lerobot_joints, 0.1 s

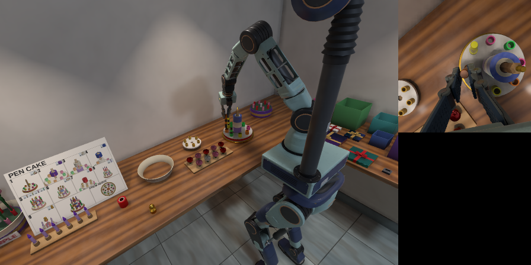R joints -28 32 -35 111 23 26 4, 564 -42 165, 29 -14 -95, -41 -91 1, 15. Torso joints 376. Base. Camera -317 709 773, 73 -44 -53, -57 -82 -11
{"j1.pos": -27.6, "j2.pos": 32.3, "j3.pos": -34.8, "j4.pos": 111.3, "j5.pos": 23.3, "j6.pos": 25.6, "j7.pos": 4.5, "grip.pos": 11, "t1.pos": 375.8, "forward.pos": 0.0, "left.pos": 0.0, "turn_left.pos": 0.0}

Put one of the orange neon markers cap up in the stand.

{"j1.pos": -27.4, "j2.pos": 32.7, "j3.pos": -34.8, "j4.pos": 111.2, "j5.pos": 23.2, "j6.pos": 25.5, "j7.pos": 4.4, "grip.pos": 4, "t1.pos": 375.8, "forward.pos": 0.0, "left.pos": 0.2, "turn_left.pos": 0.0}
